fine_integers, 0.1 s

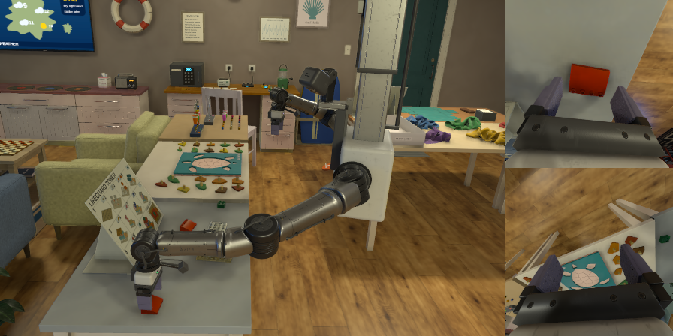R 420 -420 292, 0 0 -100, 0 100 0, 94. L 585 627 44, 0 -1 -100, -16 99 -1, 80. Base. Camera 65 1511 832, 22 -91 -36, -97 -25 2
42006,-42004,29230,11,31411,12,9400,58509,62749,4385,2597,-31287,126,8000,0,0,0

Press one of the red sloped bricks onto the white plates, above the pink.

42013,-41998,29226,12,31410,17,9400,58535,62729,4388,2608,-31299,84,8000,4,-4,-2
